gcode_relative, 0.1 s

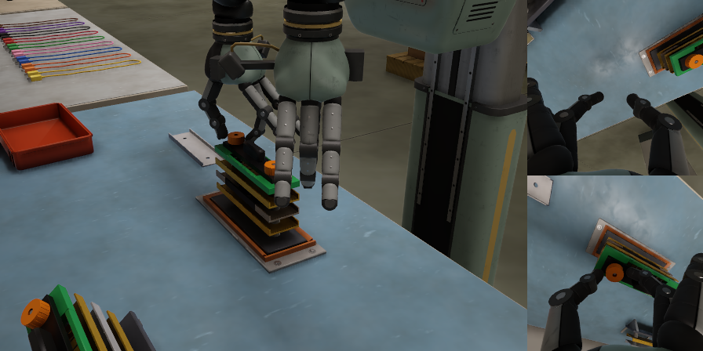R 426 10 141, 1 1 -100, -55 84 0, 33, tips 0 -26 145, 23 103 129, 0 24 146, -23 102 129. L 475 286 206, 1 0 -100, -59 -81 -1, 33, tips 0 27 145, 23 -103 129, 0 -25 147, -23 -100 132. Base. Camera 813 776 488, -44 -78 -45, -87 50 -1

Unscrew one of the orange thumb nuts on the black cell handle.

T1 G91 G1 X-0.2 Y-0.6 Z0.4 A0.0 B0.0 C0.1 S29.0
T1 M100 (thumb) 0.0 2.5 0.0
T1 M100 (middle) 0.0 -3.0 0.0
T2 G91 G1 X0.0 Y0.0 Z0.0 A0.0 B0.0 C0.0 S33.6
